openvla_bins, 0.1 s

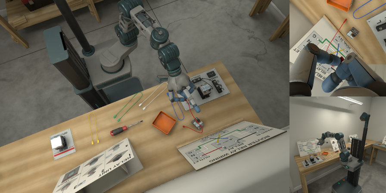R 194 22 951, 36 78 51, 88 -47 9, 0, tips 0 -5 138, -23 0 98, 0 12 133, -131 0 131. Base. Camera 1996, -7 -38 -92

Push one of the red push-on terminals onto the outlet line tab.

128 122 144 129 126 130 0 128 128 128 128 128 128 128 128 128 128 128 128 128 128 128
